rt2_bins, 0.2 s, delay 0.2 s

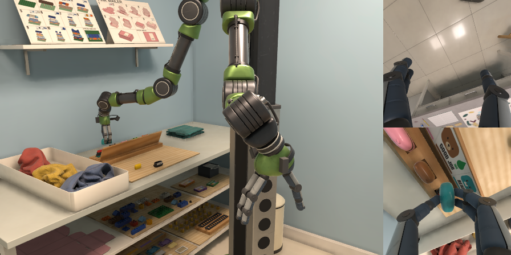R 480 -555 126, -2 6 -100, -14 99 6, 21, tips 0 -19 144, 12 19 146, -12 18 147. L 253 740 270, 0 0 -100, -100 0 0, 126, tips 0 75 145, 12 -74 147, -12 -74 147. Base. Camera 662 1355 632, -33 -92 -23, -94 34 -1

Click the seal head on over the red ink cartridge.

0 133 127 126 128 128 134 243 128 128 128 128 128 128 128 128 128 128 128 128 128 128 128 0 128 128 128 128 128 128 128 128 128 128 128 128
